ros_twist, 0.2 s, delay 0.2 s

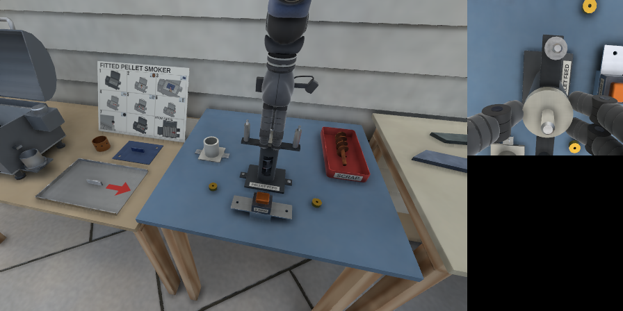R 613 115 167, 0 0 -100, -99 -17 0, 43, tips 0 -33 177, 15 33 178, -15 33 178. Base. Camera 134 30 508, 70 28 -65, 37 -93 0

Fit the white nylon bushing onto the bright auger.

twist: {linear: {x: 0.000, y: 0.000, z: -0.004}, angular: {x: 0.00, y: 0.00, z: 0.00}}
gripper: {position: 0.045}
thumb: {thumb_x: 0.000, thumb_y: -0.044, thumb_z: 0.010}
index: {index_x: 0.000, index_y: 0.036, index_z: 0.006}
middle: {middle_x: 0.000, middle_y: 0.039, middle_z: 0.010}
cmd_vel: {linear: {x: 0.000, y: 0.000}, angular: {z: 0.00}}
